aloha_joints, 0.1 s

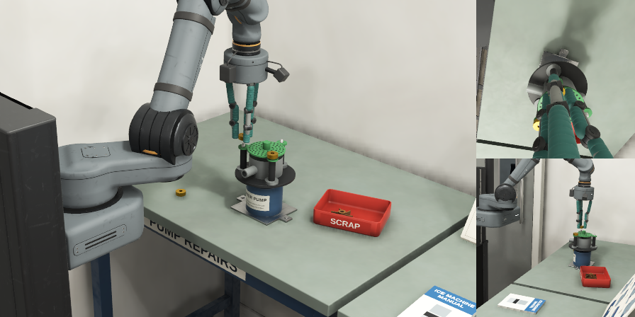R joints 30 -51 28 91 -20 71 -152, 557 58 194, 0 0 -100, 46 89 0, 23. Torso joints 820. Base. Camera -686 -1116 912, 66 63 -42, 70 -72 2
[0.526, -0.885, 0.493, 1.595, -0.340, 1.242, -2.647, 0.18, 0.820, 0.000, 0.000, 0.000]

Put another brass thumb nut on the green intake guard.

[0.529, -0.889, 0.500, 1.603, -0.334, 1.224, -2.639, 0.11, 0.820, 0.000, 0.000, 0.000]
